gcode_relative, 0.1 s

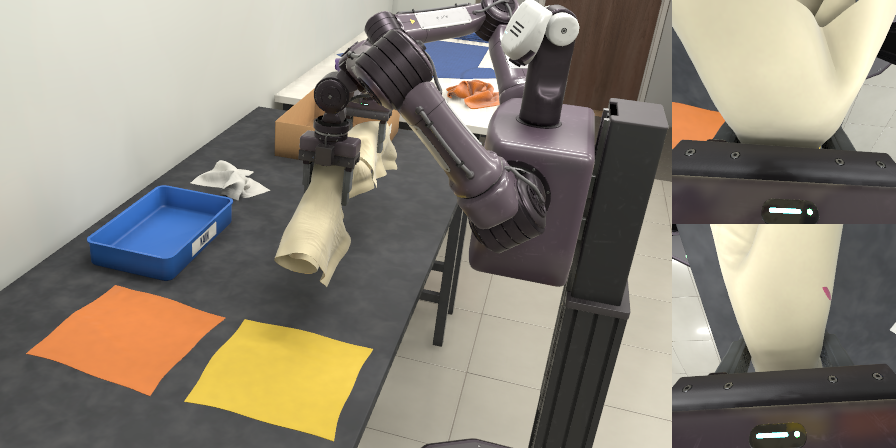R 439 -269 222, 0 -1 -100, 100 4 0, 64. L 430 46 226, 0 5 -100, -100 -2 -1, 67. Base. Camera 45 1333 845, 24 -86 -45, -95 -30 6

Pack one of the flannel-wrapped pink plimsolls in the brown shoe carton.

T1 G91 G1 X0.0 Y17.2 Z-0.2 A0.0 B0.0 C1.0 S54.8
T2 G91 G1 X-1.8 Y17.5 Z1.9 A1.0 B-0.1 C0.7 S57.1
